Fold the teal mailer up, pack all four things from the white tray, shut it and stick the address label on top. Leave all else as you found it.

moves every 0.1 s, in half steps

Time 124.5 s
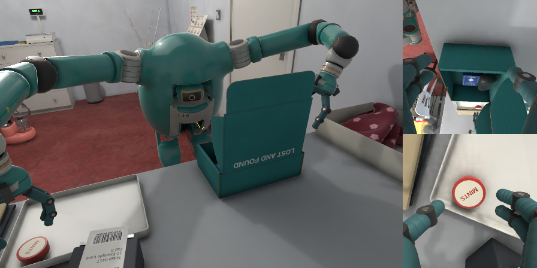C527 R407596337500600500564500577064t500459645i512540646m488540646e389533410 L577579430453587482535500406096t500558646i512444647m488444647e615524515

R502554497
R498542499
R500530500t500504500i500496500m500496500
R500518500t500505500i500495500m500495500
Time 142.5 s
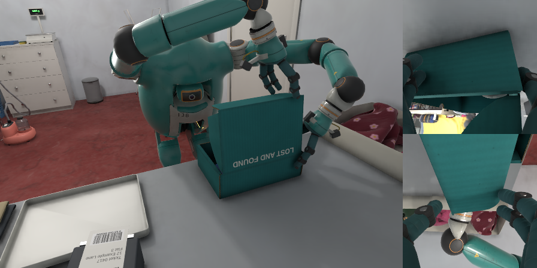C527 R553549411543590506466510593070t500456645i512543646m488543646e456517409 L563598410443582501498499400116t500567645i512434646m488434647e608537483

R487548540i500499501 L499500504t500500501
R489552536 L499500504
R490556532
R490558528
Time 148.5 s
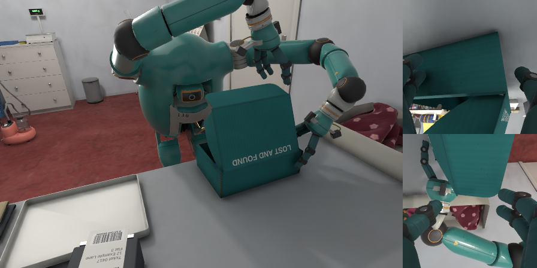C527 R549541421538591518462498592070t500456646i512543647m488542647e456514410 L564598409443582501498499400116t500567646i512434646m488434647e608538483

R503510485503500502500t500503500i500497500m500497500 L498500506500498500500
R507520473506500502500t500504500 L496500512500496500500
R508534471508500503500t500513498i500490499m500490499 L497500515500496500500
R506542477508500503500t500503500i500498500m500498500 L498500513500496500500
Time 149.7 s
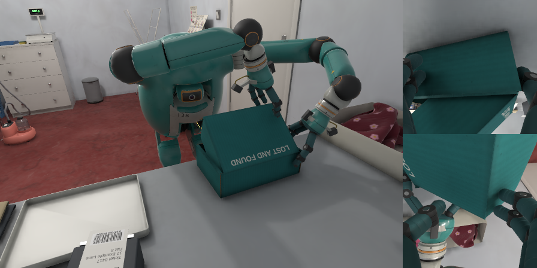C527 R547566425536590525462489592064t500460645i512544647m488539646e453528405 L563598412443582499501499400116t500567646i512434646m488434647e609537486

R498554510479500492500i500494499e480502493 L499500502
R498554506472500490500i500492499e477498494
R498544503471500489500i500490500 Lt500498500
R497532500475500490500i500488500 L498502503
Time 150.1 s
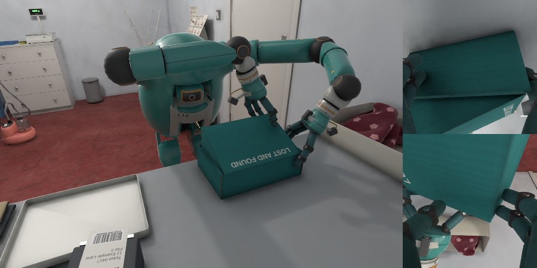C527 R546576427542590509462509592066t500460645i512546646m488541646e449528404 L563598412443582498502499400121t500572644i512434646m488434647e609537486

R501514496i500486500 L498500503t500494501
R502508494494502498500i500484499 Lt500492502
Ri500483499m500497500 Lt500490502
Ri500482499 Lt500489503
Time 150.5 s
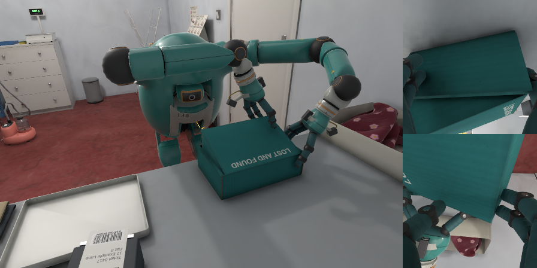C527 R546578427543590506462512592065t500460645i512545646m488541646e448528404 L563598412443582498502499400121t500572644i512434646m488434647e609537486

Ri500482499m500496500 Lt500488503
Ri500481499 Lt500488503
Ri500481499 Lt500487503
Lt500486503
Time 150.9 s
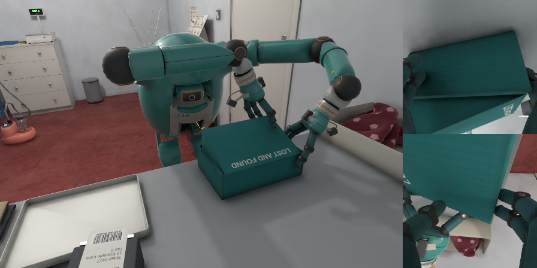C527 R546578427543590506462512592063t500460645i512541647m488539646e448528404 L563598412443582498502499400120t500572644i512434646m488434647e609537486

Ri500482498 Lt500485503
Ri500482498m500498501 Lt500485504
R502492497i500481498 L498500503t500484504
R498480506498500499500 L500500500
R495472514500500500500m500499500 L501500498t500485503
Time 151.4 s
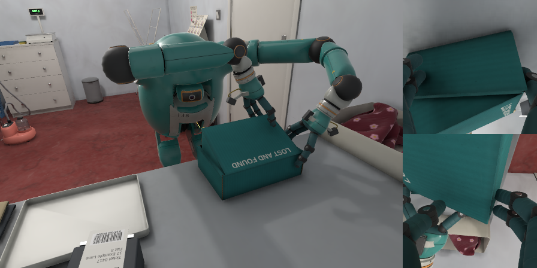C527 R545576428543590506462512592059t500460645i512536646m488537647e448527404 L563598411443582498502499400116t500567646i512434646m488434647e609537486

R496472517500502500500m500501499 L500502497
R496470517502502501500i500491498 L498502499t500489502
R497470515504500501500i500496499 Lt500492501
R499478509504500501500i500501500m500501500 Lt500495501
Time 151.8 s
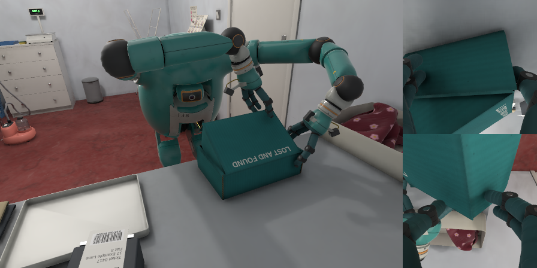C527 R544570432543590508463510592055t500460645i512526645m488538646e448524404 L564598411443582498502499400109t500560647i512434646m488434647e609537485

R498490503i500504501 Lt500497501
R500496500i500506501 Lt500500501
Ri500508501 Lt500501500
Ri500508501 Lt500502500
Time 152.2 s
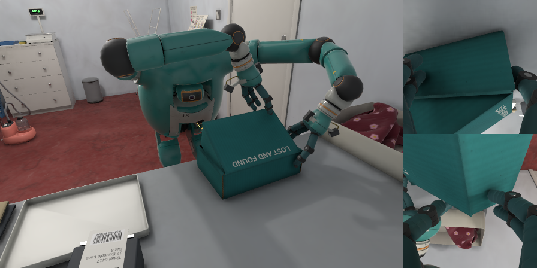C527 R544569433542590508463509592058t500460645i512531646m488539646e448523405 L563598411443582498501499400109t500560647i512434646m488434647e609537485

Ri500508501 Lt500503499
Ri500506501 L500500500t500504499
Ri500505501 Lt500504499
Lt500504499
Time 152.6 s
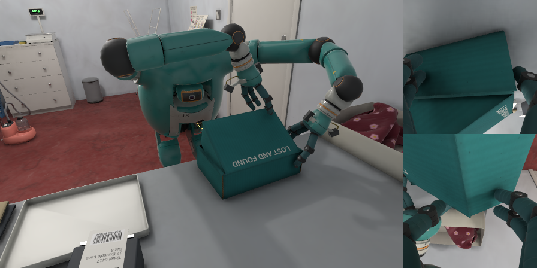C527 R544569433542590508463509592062t500460645i512539647m488539646e448523405 L563598411443582499501499400113t500564646i512434646m488434647e609537485

R499502502
R497502508502498501500i500501500
R495504511503498502500
R492504514504496501500
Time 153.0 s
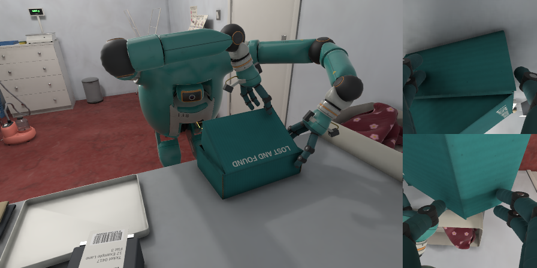C527 R543569434541591510462507592063t500460645i512541647m488539646e448523405 L563598411443582499501499400115t500567646i512434646m488434647e609537485

R494504513i500500499
R497506505496498499500i500499499
R501510498486500495500
R504514491481500492500i500498500
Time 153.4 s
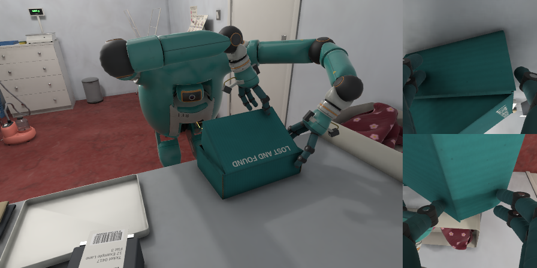C527 R542570435543590507461511591063t500460645i512541646m488539646e447523404 L563598411443582499501499400116t500567646i512434646m488434647e609537485

R507518483480500491500
R509520477485500494500i500497500 L500500503500498500500
R510520475494500498500i500496500 L501500508500496500500
R511520474502500501500i500495500 L500502510500496500500
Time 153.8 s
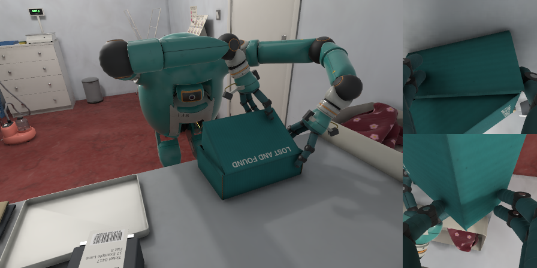C527 R544574431547588499461522590064t500460645i512542647m488539646e447524404 L563598412443582498503499400117t500568645i512434646m488434647e609537486

R511518474506500502500i500494500 L498502510
R509516477508500503500i500493500 L497500508
R505510482506500502500i500492500 L497500508t500496501
R502506490t500503500i500496500m500498500 Lt500494501
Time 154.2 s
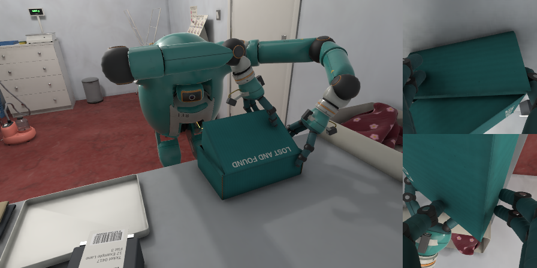C527 R546577427545589503461517590064t500459645i512543647m488539647e448528404 L563598413443582497504499400121t500572644i512434646m488434647e610537488

Rt500506500i500495500m500495500 Lt500493502
Lt500492502
Rm500494500 Lt500491502
R501502498m500495500 Lt500491502
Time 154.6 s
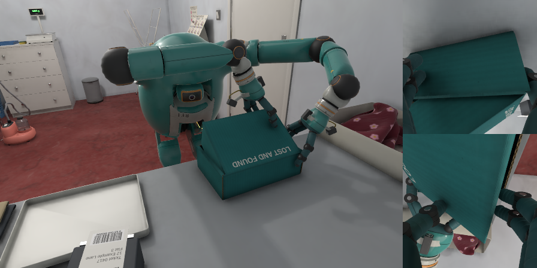C527 R546577426545589503461517590062t500462646i512543647m488539647e447528404 L563598413443582497504499400120t500571644i512434646m488434647e610537488

Lt500490502
Rt500501500i500496500m500496500
Rt500500499i500497500m500497500 Lt500490503
Rt500499500
R500506500t500499500i500498500m500498500 Lt500490503
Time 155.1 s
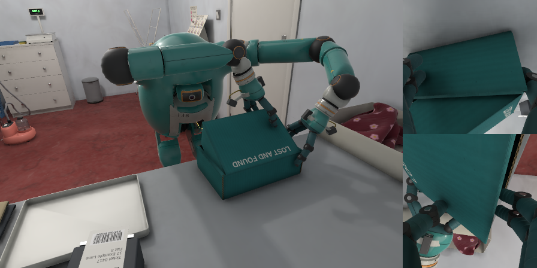C527 R546577426545589503460517590062t500462645i512543647m488539647e447528404 L563598413443582497504499400117t500568645i512434646m488434647e610537488

R500508500496502499500
R499512502494502498500t500499500
R500516503492502497500t500501500i500495500m500494500
R499520502491502496500t500503500i500493500m500492499 Lt500491502
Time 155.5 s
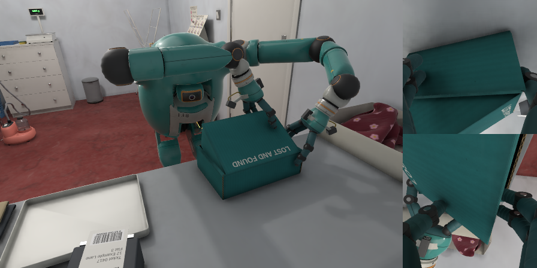C527 R546579427547589499461521590064t500461645i512544647m488540647e447528403 L563598413443582497504499400116t500567646i512434646m488434647e610537488

R499522504488500496500e502496501
R499524504496500499500t500501500i500497500m500496500 L499502502
R499522502514500505500t500499500i500502500m500501500 L500502497
R498520503523500509500m500502500 L500502493
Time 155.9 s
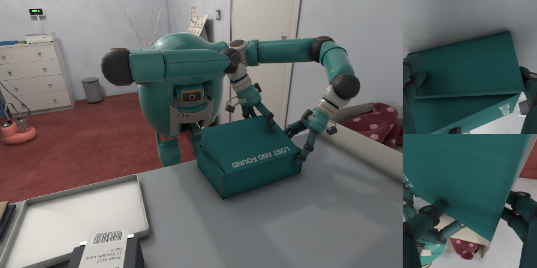C527 R545583428547588499461522589063t500462645i512543647m488541647e447529403 L563598413443582497504499400115t500566646i512434646m488434647e610537487

R497516505525502510500t500497500i500503500m500502500 L501502491
R496514509524502512500t500499500m500499500 L502502494
R495512514524500512500t500498500i500501500m500499500 L502502494t500497500
R494512515523500509500t500491501i500504500m500505500 L501500496t500499500
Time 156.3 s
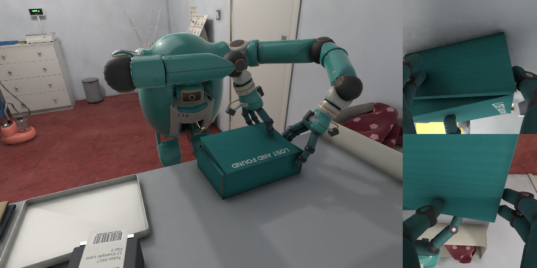C527 R545585430540591513461504592070t500458645i512546647m488543647e448533403 L564599411443582497503499400109t500560647i512434646m488434647e609537486

R495514514523500509500t500491501i500502500m500505500 Lt500502499
R497516508522500511500t500492500m500504500 Lt500505499
R499514502523500509500t500495500 L501500498t500506499
R500512500521500508500 Lt500505499
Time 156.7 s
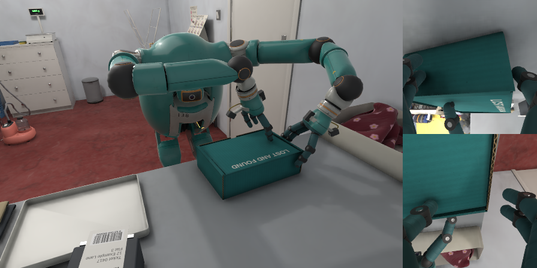C527 R544587432535590527461488591082t500449645i512548647m488548647e449538403 L564598411443582497503499400113t500564646i512434646m488434647e609537485

R498518499516498509500
R500522500510498507500
R499524502508500506500
Rt500498501
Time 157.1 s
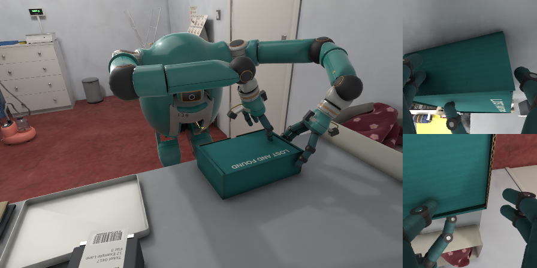C527 R544586431534589531461483591081t500450645i512548647m488548647e450539403 L564598411443582497503499400116t500567646i512434646m488434647e609537485

hold
Rt500499501
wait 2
L504500498
hold
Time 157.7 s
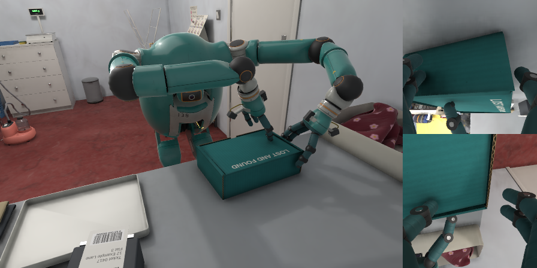C527 R544586431534589531461483591081t500450645i512548647m488548647e450538403 L564598411443582497503499400116t500567646i512434646m488434647e609537485

Rt500499501 L502502497
hold
hold
R495506504504498505500t500504501i500497500m500496500
R490486500498500506500t500512501i500489500m500488500 L504500498
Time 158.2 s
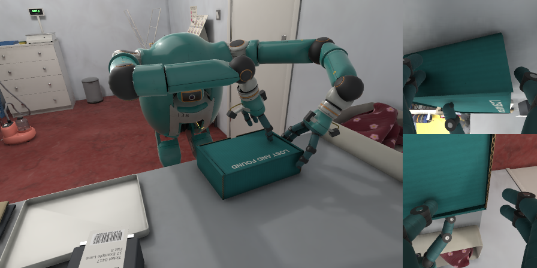C527 R544586431533590530461484591078t500451646i512547647m488546647e450538403 L564599410443582497503499400116t500567646i512434646m488434647e609538485

R480460493490500503500t500512500i500489500 L517494500
R467438484482500497500t500509500i500489500m500488500 L532484500
R440452467475500497500t500508500i500488500m500488500 L538466505
R414476449472500498500t500511500i500488500m500488500 L537448506t500495500i500505500m500504500
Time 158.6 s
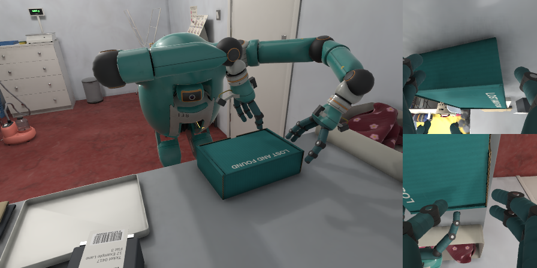C527 R533577425534593515461499592051t500464646i512533647m488531647e442529402 L571593411443582497503499400115t500567646i512434646m488434647e610536487

R402490441471500497500t500512500i500487500m500488500e395470493 L524434507t500487500i500513500m500511500
R400494440471500497500t500512499i500494499m500494499e396474503 L509430509i500513500m500511500
R403494439471500497500t500507499i500494499m500495499 L495436514500506493500i500512500m500511500
R402496438470500498500 L485444514500514483500t500496500i500513500m500511500e491458499
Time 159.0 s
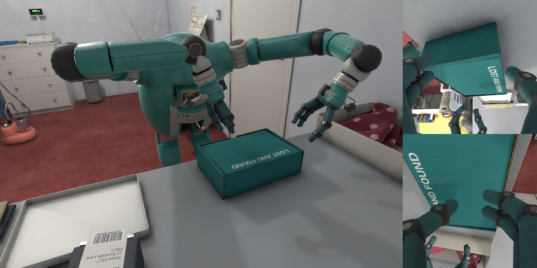C527 R512575411538592494462522590029t500477645i512523646m488522646e419524402 L572579414446584499500499400089t500554646i512449646m488447647e610530489

R399496439470500498500t500508497i500492498m500493498 L473454510497520469500t500496500i500513500m500511500e485454487
R399496439470502498500t500502500i500499500m500499500 L466466510499524460500t500495500i500512500m500511500
R405500433471504499500t500507498i500496499m500496499 L469478510499522463500t500493500i500512500m500511500
R411502428474508502500t500497501i500502501m500502501 L477484508500518473500t500491500i500512500m500512500
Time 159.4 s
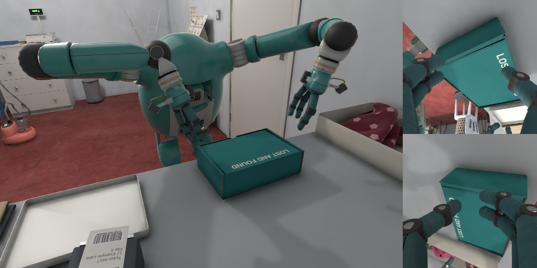C527 R491575396539588472465542584020t500482644i512519646m488519645e395524409 L566572416471596504483499401069t500548646i512463646m488460647e606521486

R416508424478514504500t500497501m500502501e433496536 L489494505500510486500t500491500i500512500m500512500
R421512420478520507500 Lt500491500i500512500m500512500
R424514417478522507500 L500502500t500489500i500505500m500512500
R422516416480522508500 Lt500488500i500505500m500506500
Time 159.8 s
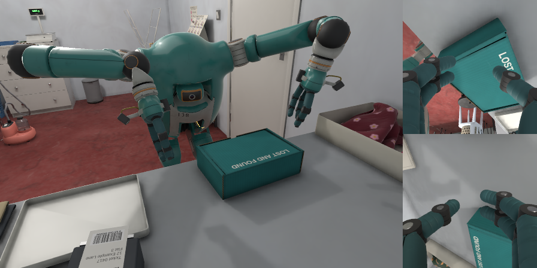C527 R473577377531583453475554580025t500478645i512521646m488521646e382524415 L566572417475597505481500402045t500536646i512475646m488474647e605520484

R422514416480520508500 Lt500488500i500503500m500506500
R422514416478520507500 Lt500495500i500501500m500502500
R424514417478522507500 L500500500t500494498i500507499m500508498
R427514419479520505500 Lt500496500i500501500m500501500
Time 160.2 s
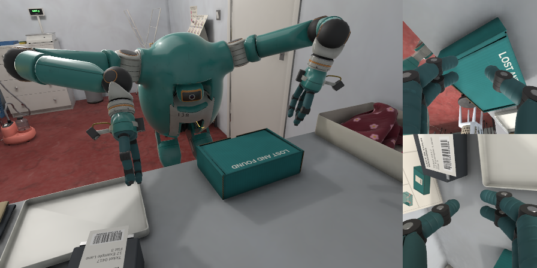C527 R457580358518576437484565574026t500478645i512521646m488521646e376527420 L566572417475597505481500402030t500527645i512479646m488480646e605520484

R438512435484516506500e489502509 Lt500493499i500504499m500505499
R453510452487512505500 Lt500486496i500509497m500509497
R475502473492508501500 Lt500499500i500501500m500500499
Li500496501m500495501
